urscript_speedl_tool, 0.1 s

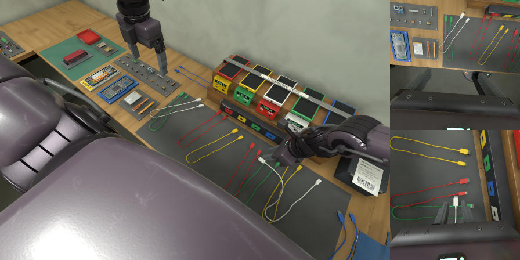R 277 572 243, -25 94 23, 69 0 73, 28. L -136 312 425, 0 100 0, 78 0 -63, 110. Base. Camera 1473, 0 85 52, 100 0 0

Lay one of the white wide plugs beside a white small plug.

speedl(in_tool([-0.009, 0.009, 0.016, 0.00, 0.00, 0.00]), a=5) # right
rq_move(196) # right
speedl(in_tool([0.000, 0.000, 0.000, 0.00, 0.00, 0.00]), a=5) # left
rq_move(0) # left
set_base([0.000, 0.000, 0.00])
